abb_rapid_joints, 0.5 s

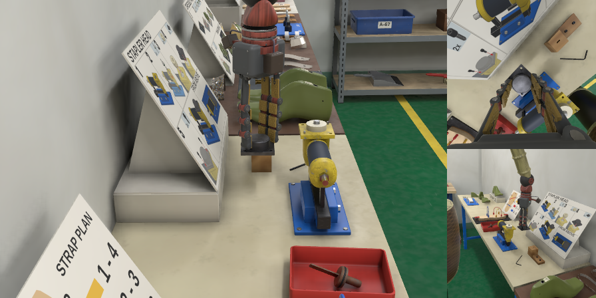R joints -11 34 31 87 0 26 -126, 608 114 942, 2 1 -100, -68 -73 -2, 46. Torso joints 395. Base. Camera 583 1171 1355, 8 -92 -39, -100 -7 -3
MoveAbsJ [-11.0,33.9,31.1,87.1,0.3,26.1,-126.2], vmax, fine, tool0;
g_MoveTo 46.2;
Set_torso [394.6];
Set_base [0.0,0.0,0.0];

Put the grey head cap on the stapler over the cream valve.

MoveAbsJ [-11.1,22.0,31.3,96.8,-0.2,28.9,-125.1], vmax, fine, tool0;
g_MoveTo 30.0;
Set_base [0.0,0.1,0.0];
